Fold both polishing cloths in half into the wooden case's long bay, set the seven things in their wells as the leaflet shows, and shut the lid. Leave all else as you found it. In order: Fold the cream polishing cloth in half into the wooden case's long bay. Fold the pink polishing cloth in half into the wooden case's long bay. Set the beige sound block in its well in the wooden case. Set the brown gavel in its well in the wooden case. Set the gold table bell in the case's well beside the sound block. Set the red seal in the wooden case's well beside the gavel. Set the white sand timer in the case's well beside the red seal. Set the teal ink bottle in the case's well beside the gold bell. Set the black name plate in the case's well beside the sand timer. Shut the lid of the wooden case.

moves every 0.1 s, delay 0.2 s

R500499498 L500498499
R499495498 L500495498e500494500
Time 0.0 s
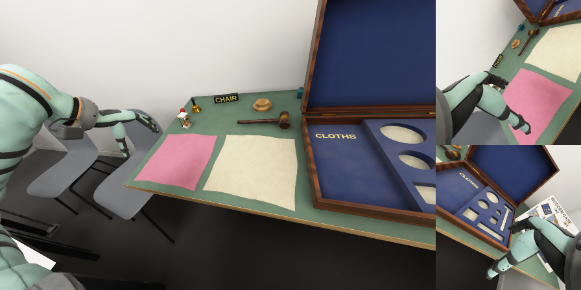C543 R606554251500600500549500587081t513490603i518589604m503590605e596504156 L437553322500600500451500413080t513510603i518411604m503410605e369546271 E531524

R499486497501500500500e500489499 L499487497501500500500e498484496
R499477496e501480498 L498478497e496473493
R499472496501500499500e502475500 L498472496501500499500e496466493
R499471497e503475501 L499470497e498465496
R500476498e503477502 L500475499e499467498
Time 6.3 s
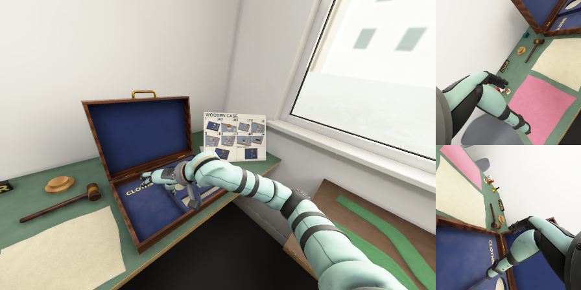C530 R465593329477594524403476499081t513490603i518589604m503590605e565583322 L377566237500600500550500414080t513510603i518411604m503410605e390549147 E469517

R507505470490490488500e484502501
R507502477493492490500e487501500
R506500483495494493500e490500500
R504499489497496496500e494501500
R503499495498498498500
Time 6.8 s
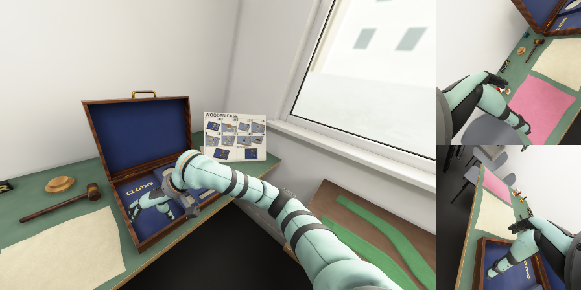C530 R468597312497600503401498485081t513490603i518589604m503590605e558584323 L377566237500600500550500414080t513510603i518411604m503410605e390549147 E469517

hold
hold
hold
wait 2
R502497500
hold
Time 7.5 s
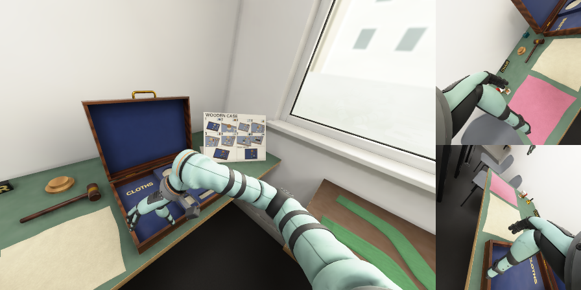C530 R469597309500600500402500482081t513490603i518589604m503590605e557584323 L377566237500600500550500414080t513510603i518411604m503410605e390549147 E469517

hold
hold
B503499504
B511498514
B522496529
B533494544
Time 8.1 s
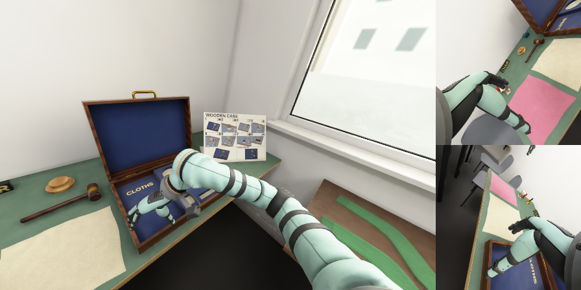C530 R469597310500600500402500482081t513490603i518589604m503590605e555584325 L377566237500600500550500414080t513510603i518411604m503410605e390549148 E469517

B543492556
B549491564
B553491569
B553491570
B551492567
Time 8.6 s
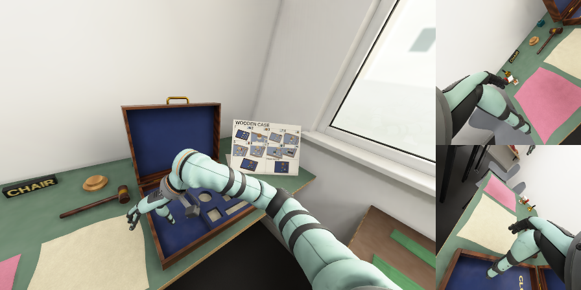C530 R469597310500600500402500482081t513490603i518589604m503590605e552584327 L376566237500600500550500414080t513510603i518411604m503410605e390549147 E469517

B546493560
B538493550
B529494538
B517497523
B506499508
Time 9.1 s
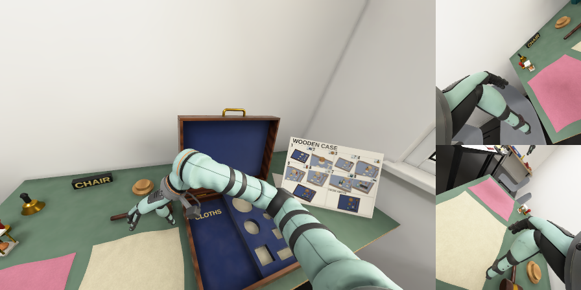C530 R470597309500600500402500482081t513490603i518589604m503590605e556583324 L377567236500600500550500414080t513510603i518411604m503410605e391549146 E469517

hold
hold
hold
hold
hold
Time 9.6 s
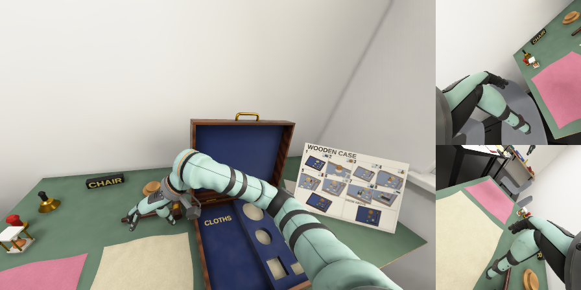C530 R469597310500600500402500482081t513490603i518589604m503590605e557584324 L377566237500600500550500414080t513510603i518411604m503410605e390549148 E469517

hold
hold
hold
hold
E503505
